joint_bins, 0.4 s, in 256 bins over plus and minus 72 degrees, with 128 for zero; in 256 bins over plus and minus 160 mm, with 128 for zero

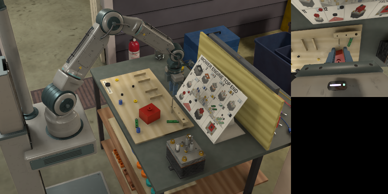R joints -21 42 -23 91 19 51 -10, 618 49 874, 0 0 -100, 2 -100 0, 26. Torso joints 478. Base. Camera -27 -1170 1926, 29 72 -62, 93 -38 0

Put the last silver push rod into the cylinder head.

129 131 129 128 129 125 127 61 128 128 128 128
